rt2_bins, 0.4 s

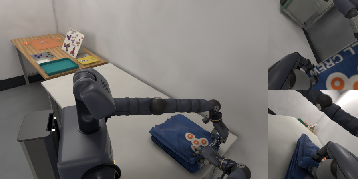R 568 3 85, -15 51 -85, -31 79 53, 2, tips 14 42 122, 18 59 126, 4 59 126, -13 55 123, -28 54 109. L 737 87 88, -3 20 -98, -49 85 19, 3, tips 19 -43 123, 21 -62 126, 4 -59 125, -13 -55 122, -27 -56 109. Base. Camera 54 -501 876, 25 81 -52, 96 -27 5

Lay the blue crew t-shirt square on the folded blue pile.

0 126 126 125 125 127 128 255 126 119 134 129 133 130 127 131 129 128 128 128 128 128 128 128 127 126 121 123 129 255 127 134 133 128 124 130 128 127 129 128 128 128 128 128 128 128 128 128
